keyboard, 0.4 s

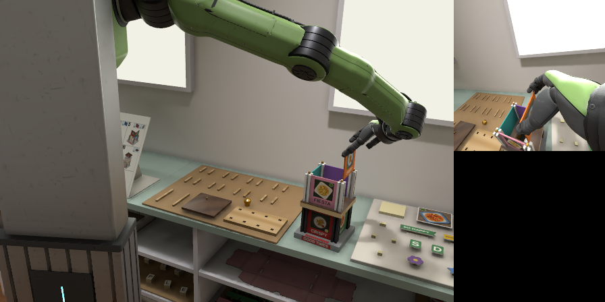R 347 385 1070, -56 73 39, 51 -7 86, 79, tips 15 0 125, 24 90 126, 6 97 125, -10 41 59. Base. Camera 685, 0 35 94, 100 -1 0

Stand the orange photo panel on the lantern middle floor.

> a2 f5 w1 x15
